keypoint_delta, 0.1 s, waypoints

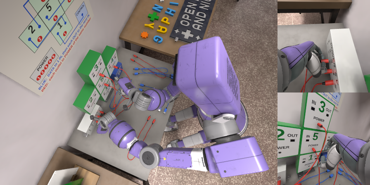R -128 865 362, -49 84 21, -33 -40 85, 12, tips 17 28 106, 18 66 108, 6 44 74, -10 40 66. L -262 1064 203, -33 74 58, 17 -56 81, 1, tips 15 -34 106, 20 -56 108, 7 -45 63, -10 -43 56. Base. Camera 1094, -1 93 36, 100 1 0

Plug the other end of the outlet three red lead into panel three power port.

R500500500500501497497497505i499501500m499500500r500500499 L499499501498502496500497503t503491496i501509495m500500500r500500500 B500500500
